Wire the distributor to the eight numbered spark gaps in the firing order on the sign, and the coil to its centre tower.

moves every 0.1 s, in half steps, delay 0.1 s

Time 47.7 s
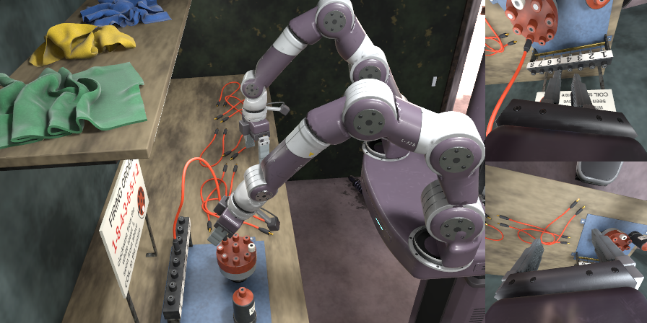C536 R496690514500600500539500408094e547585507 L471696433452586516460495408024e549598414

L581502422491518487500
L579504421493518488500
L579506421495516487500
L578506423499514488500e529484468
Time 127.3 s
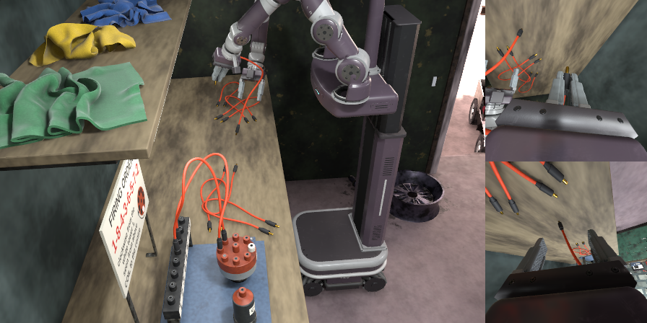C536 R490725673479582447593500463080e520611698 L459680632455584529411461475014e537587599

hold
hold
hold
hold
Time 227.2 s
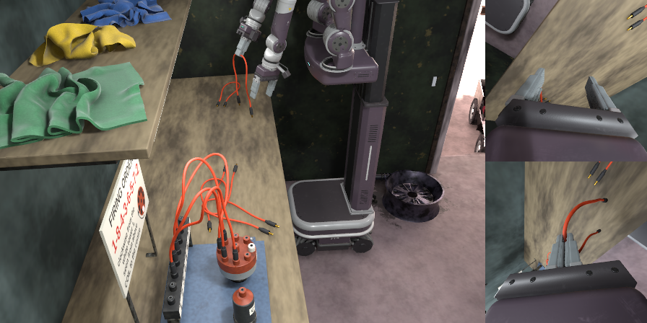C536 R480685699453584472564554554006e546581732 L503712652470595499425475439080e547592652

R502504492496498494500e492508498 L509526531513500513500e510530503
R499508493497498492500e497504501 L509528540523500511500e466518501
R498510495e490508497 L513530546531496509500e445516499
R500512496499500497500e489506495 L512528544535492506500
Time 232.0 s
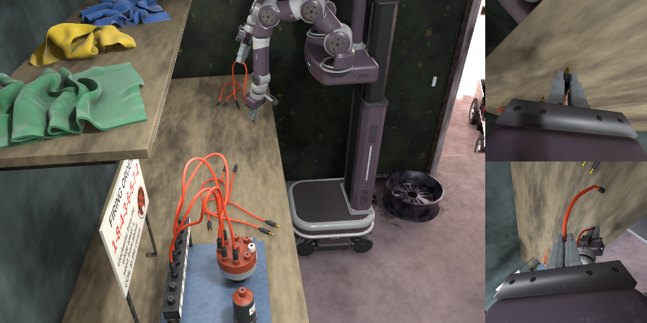C536 R480691697460586469568551553006e540584730 L492752679481596521436504423013e514629665

L513458500484512505500
L516444499482514505500
L518438500481514502500
L520436501483512498500
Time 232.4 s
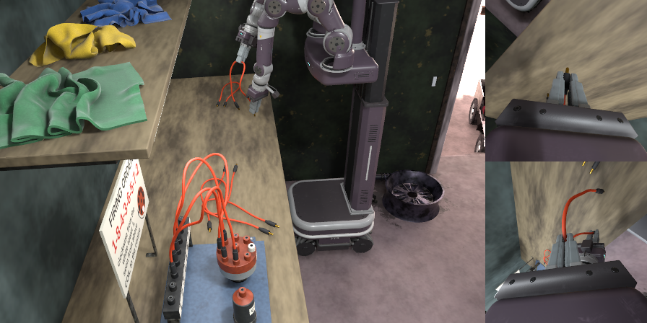C536 R480692697460586469568551553006e540584730 L494743679479597512430493429013e522621667

L521434502487512496500
L520434501490510493500
L519438503495506488500
L518444504499504488500e483438507
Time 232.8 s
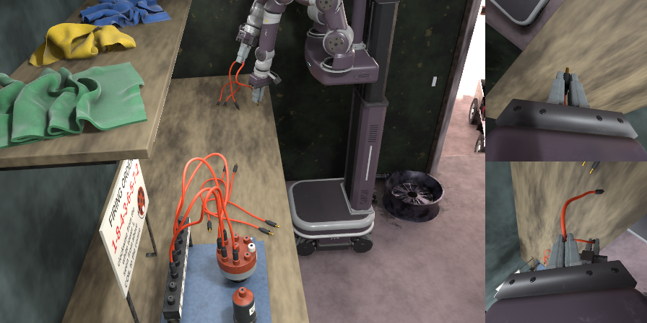C536 R480692697460586469568551553006e540584730 L498729679483598505424490435013e530609668

R500498500500500500534 L518442504504504488500e517450488
L521430508511504487500e542452474
R507494504 L523418516518502486500
R508490511 L521408521524502487500
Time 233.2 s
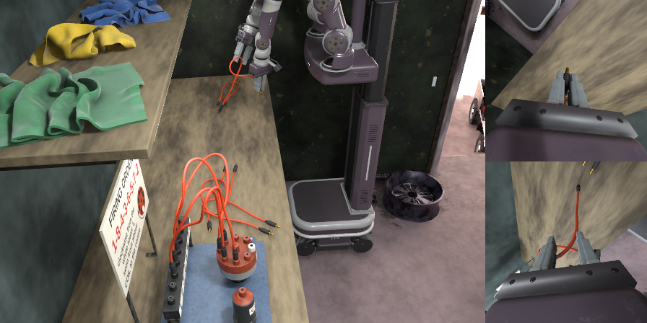C536 R480691697460586469568551553040e540584730 L502716680492599509422500437013e533596667

R510484521 L514400529528504489500
R512476530499500502500 L508396538529506490500
R514472540497500501500 L502400546522510491500
R517474546497504496500 L494406548511512492500
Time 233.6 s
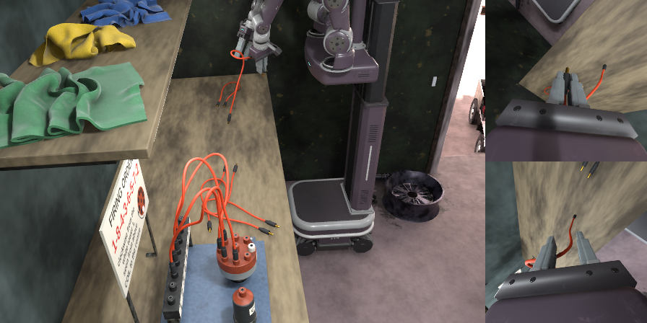C536 R482687702459586468567552553040e543582733 L505695687500596528421517441013e545586660

R519490543494510490500 L494422544504512493500
R518510536488518483500 L493442532501510494500
R516524526486524480500 L495466520500506496500
R515530519484526479500 L498484508
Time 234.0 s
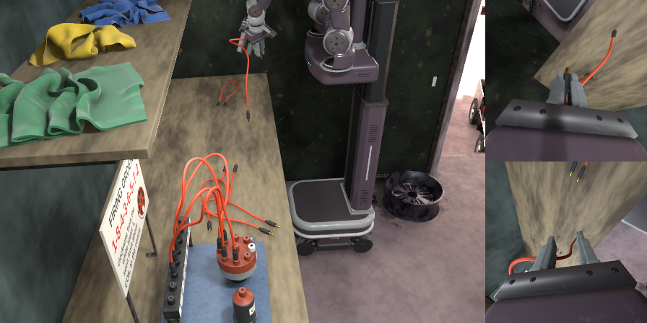C536 R485687710464587466576548542040e546579738 L503681695507595531418523448013e550582660

R514530516484528479500
R514532516485528481500e476516508
R513532513484528483500e475518510
R513532513484528483500e471520508
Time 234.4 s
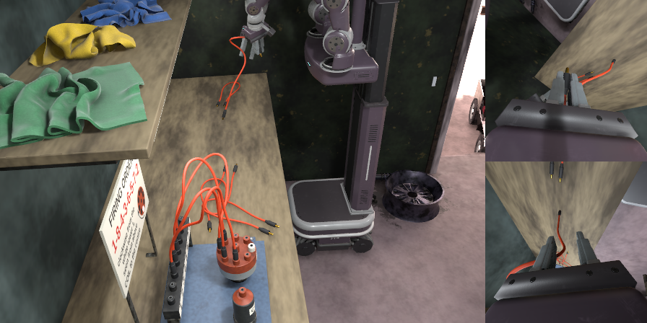C536 R488694714469588463590540520040e540582740 L503680696507595531418523448013e551582661

R511532514484528483500e468520511
R509534513483530485500e470524512 Le500500500
R510536512485530486500
R512536512484530488500
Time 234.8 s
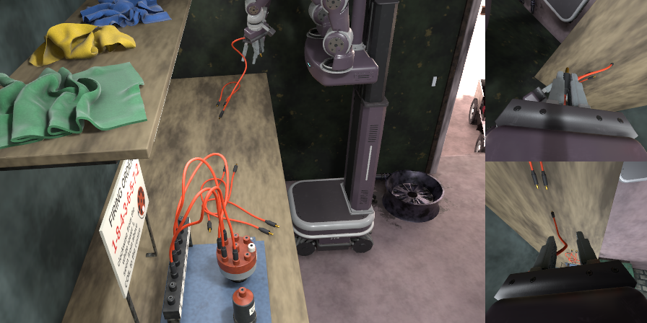C536 R490701717471586458595529495040e534587743 L503680696507595531418523448013e551583661

R512534512484532488500
R511536514486532488500
R509538513486532488500
R509538513487532489500
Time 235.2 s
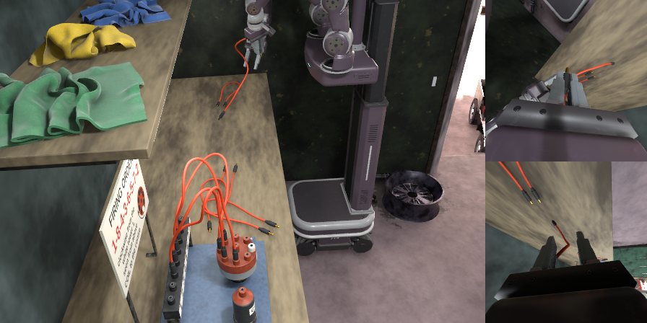C536 R492709720469584455594518470040e527592745 L503680696507595530418523448013e551583661

R509538513487534489500
R510540516489534490500
R510540516489534490540
R510540516490532493500
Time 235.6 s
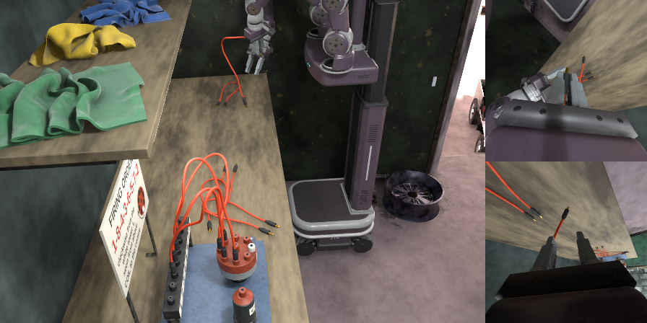C536 R493718723465582456584507446040e520600748 L503680696507595531418523448013e551583661

R508534515494528495500
R507526512496522496500
R506514505497514496500
R504506502
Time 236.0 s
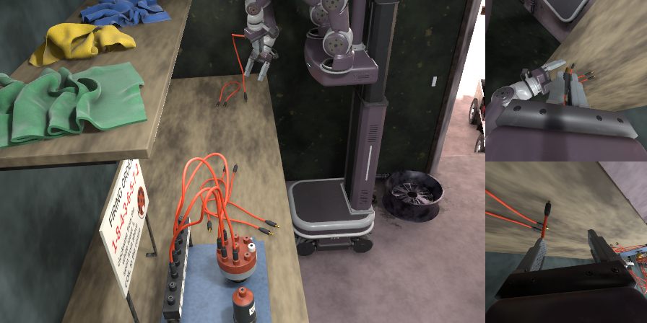C536 R494725726460582459572500431080e514608750 L503680696507595530418523448013e551583661

R503500499
hold
hold
hold
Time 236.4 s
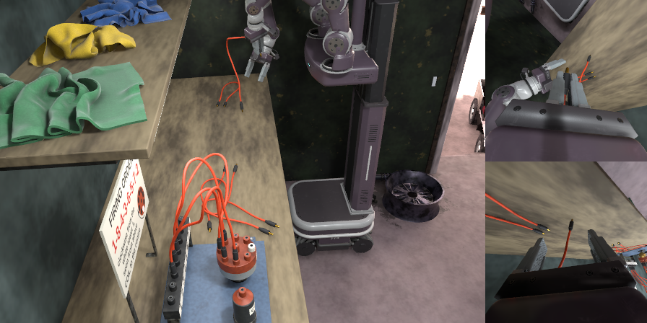C536 R495725726460582459571500430080e513609750 L503680696507595531418523448013e551583661

hold
hold
R502498496
hold
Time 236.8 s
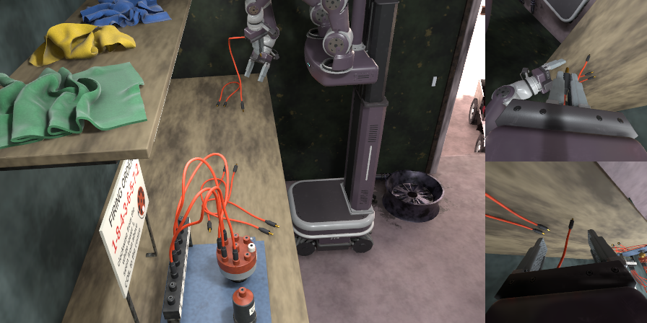C536 R494725726460582459572500430080e513609750 L503680696507595531418523448013e551583661

hold
hold
hold
hold
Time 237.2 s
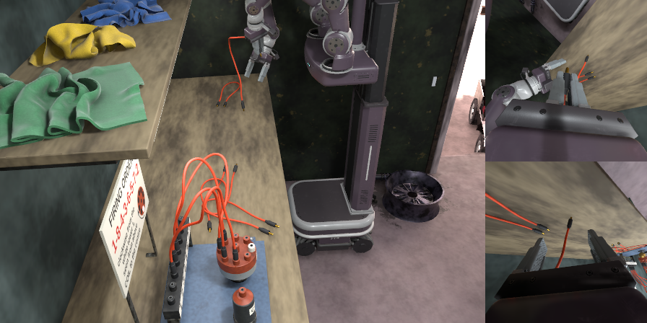C536 R494725726460582459572500430080e513609750 L503680696507595531418523448013e551583661

hold
hold
hold
hold
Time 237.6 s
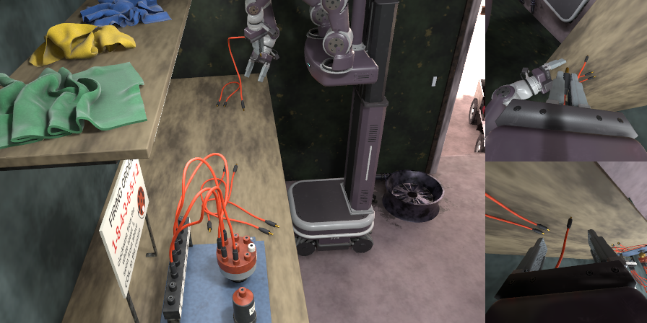C536 R494725726460582459572500430080e513609750 L503680696507595531418523448013e551583661

hold
R495514491494502499465
R487532480487502496500
R479554470479502492500
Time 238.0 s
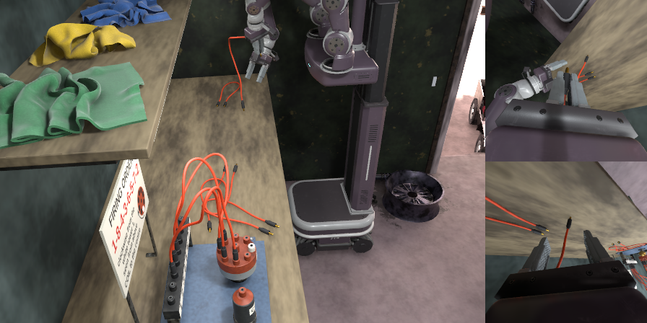C536 R494728724460581457571497430050e512610750 L503680696507595531418523448013e551583661

R473566460473502491500
R474570458474502489500
R476562463477500489489
R479546470482500491500
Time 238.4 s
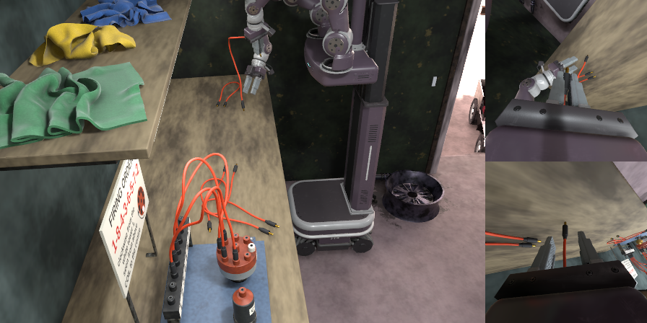C536 R488742716466575443569479431034e503627750 L503680696507595530418523448013e551583661

R483532476489502495500
R485526477493502496500
R483522476
R480518477498500499500
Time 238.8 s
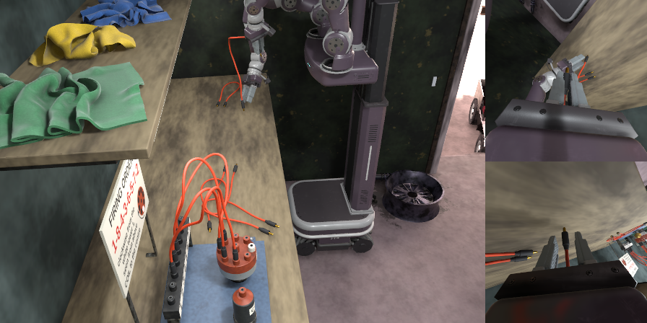C536 R484749711469572438568470433034e500638748 L503680696507595530418523448013e551583661

R481514480
R491508487
hold
hold
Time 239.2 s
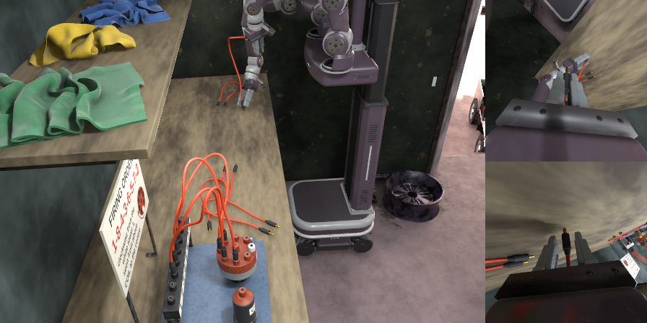C536 R480752707469572437568470433034e499641744 L503680696508595531418523448013e551583661

hold
R503498499499500502466
hold
hold
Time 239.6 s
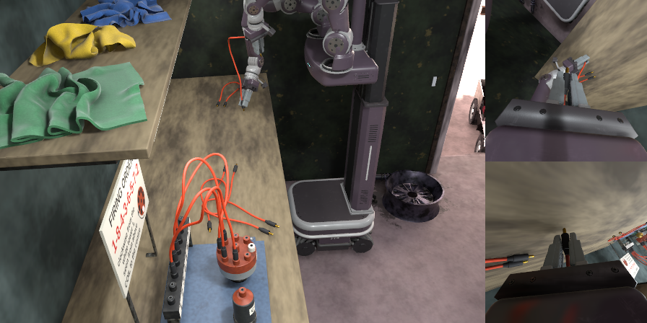C536 R480752707469571437568470433014e499641744 L503680696507595531418523448013e551583661

hold
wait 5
R500486500 L501502494494500504500
R500472500 L501506485487498509500
R502454501 L501510476480498514500
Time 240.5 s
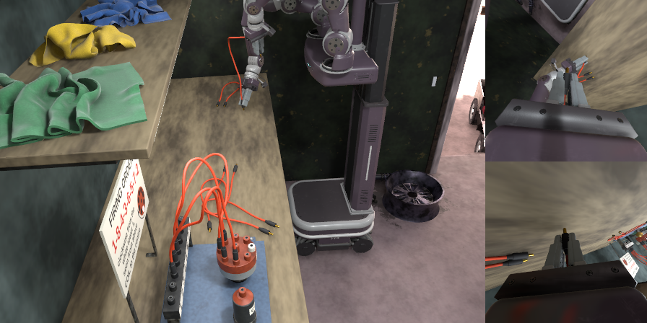C536 R480749707469571437568470433014e499639744 L503681694505596526417519447013e552582661

R505440503502500501500 L500512469476498522500
R510430507504500502500 L495514464476498526500
R516424512508500502500 L493516461480496532500
R522424518512500504500 L494516459486496533500
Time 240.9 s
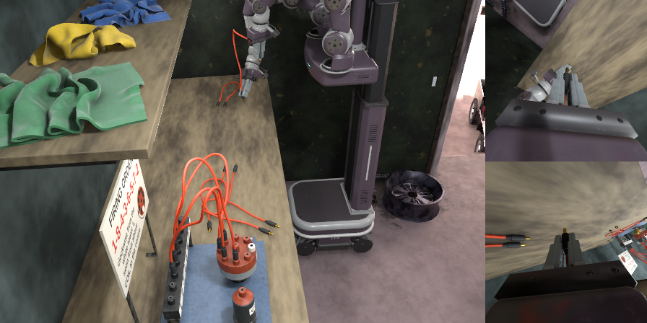C536 R481737709468572439568472432014e502628744 L502684688490599511417498444013e555581661

R525426521513500506500 L494516459494496535500
R529426523513500506500 L495516460502494532500
R531426524513502504500 L496516462511492528500
R531428524513504504500 L498516463516490521500
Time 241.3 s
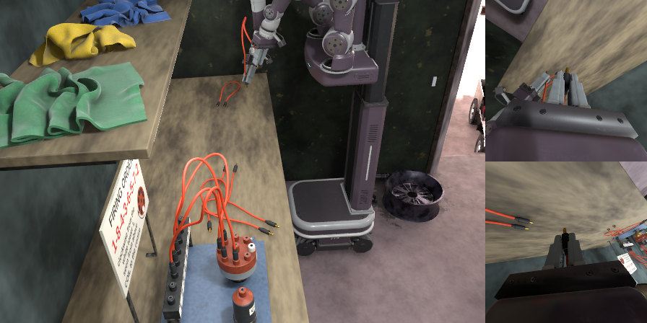C536 R487722714464576446568482429014e511610745 L500688680467594509422478441013e561581659

R529430523513504504500 L496516462521486517500
R530430526515504505500e583428499 L498516463528484511500e457490488
R527432527515506505500e605434500 L500516469533484505500e469506476
R531436524513506504500e607444499 L505516471531484500500e480518472
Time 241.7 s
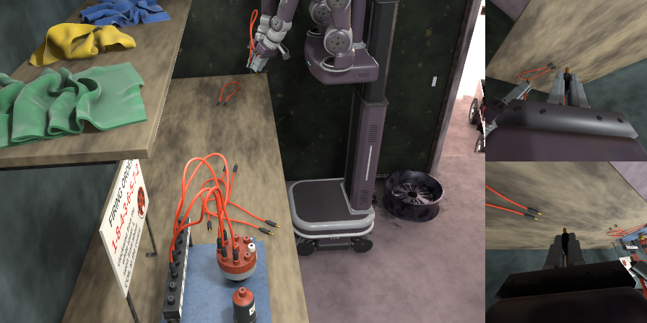C536 R493707719460580456566492426014e525594745 L499692673456587521431481430013e556578656

R528438520512504504500e594450499 L503508475530484499500
R522452515508504502500e576466500 L504508482524486496500
R513468511506504501500e555476498 L502504487517490497500
R505482507e530490499 L501502494510494498500
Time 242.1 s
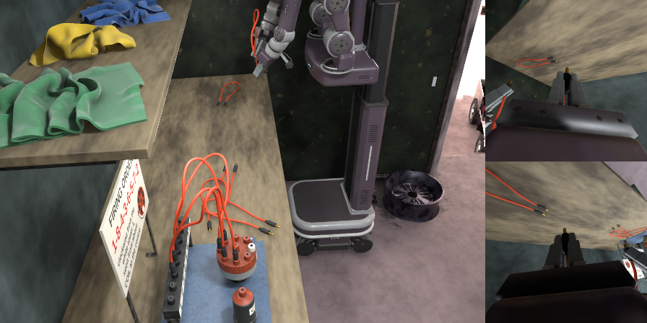C536 R498695723456582463564499423014e546584745 L500694668454583532439497421013e551581651

hold
hold
hold
hold
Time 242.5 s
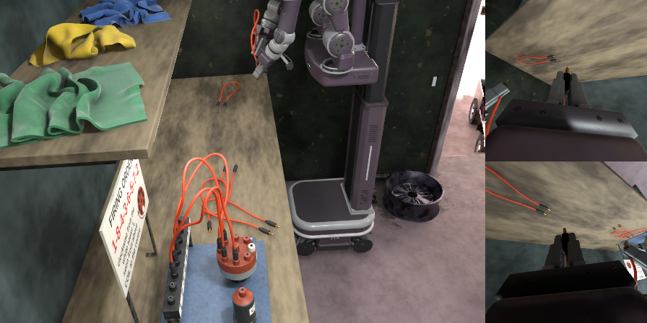C536 R498694723456582464563500423014e550582745 L500694668454582534441500420013e550582649

hold
hold
B500502500
B500506500
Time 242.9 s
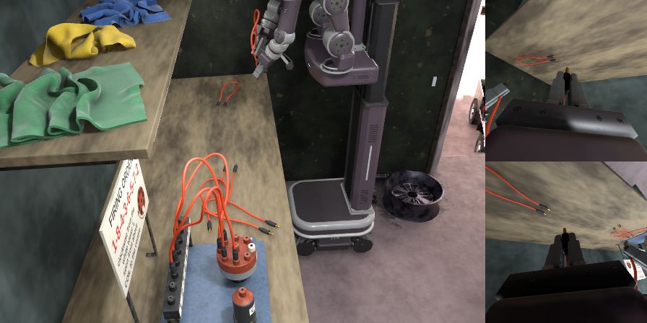C536 R498694723456582464563500423014e550582745 L500694668454582534441500420013e550582649

B500512500
B500517500
B500522500
B499527500
